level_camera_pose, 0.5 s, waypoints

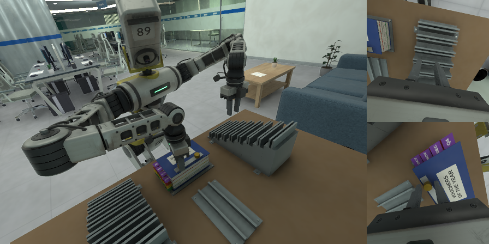R -61 444 417, 0 100 0, -34 0 94, 32. L 176 362 619, 0 100 0, 84 0 54, 32. Base. Camera 544, -6 54 84, 99 11 0
R485611354500600500466500594032 L544590405500600500584500554032 B500500500

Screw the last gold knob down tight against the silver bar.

R485611354500600500471500596000
